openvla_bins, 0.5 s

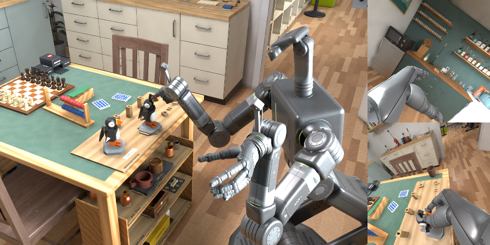R -129 -115 1698, -76 33 56, 51 -25 83, 0, tips 15 37 124, 16 53 126, 7 45 63, -10 43 56, -22 42 51. L 58 115 885, -95 29 -7, -19 -41 89, 96, tips 15 12 123, 21 -106 124, 4 -106 125, -13 -107 122, -28 -104 102. Base. Camera 1295, 1 -85 -53

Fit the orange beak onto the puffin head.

128 131 130 128 128 128 1 128 128 128 128 128 128 128 128 128 128 128 128 128 128 128 128 128 128 128 128 128 255 128 128 128 128 128 128 128 128 128 128 128 128 128 128 128 128 128 128
